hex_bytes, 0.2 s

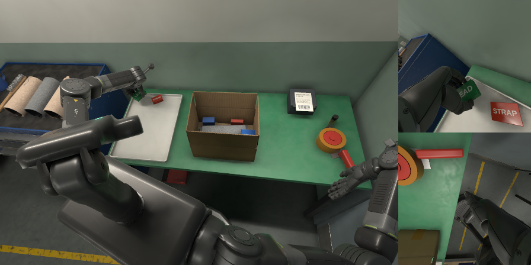R 364 792 304, -78 43 45, 27 88 -38, 27, tips 56 104 75, 26 141 100, 4 150 106, -18 145 98, -40 123 85. L -442 873 834, 0 100 -1, 77 -1 -64, 40, tips 16 -18 124, 21 -74 125, 4 -73 125, -12 -73 122, -28 -70 109. Base. Camera 945, -10 84 53, 99 12 0

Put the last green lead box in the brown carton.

800800800800800800B7880080080080080080080080080080080080080080080085D9D069475778AA11BCE800800800800800800800800800800800800800800800800800800
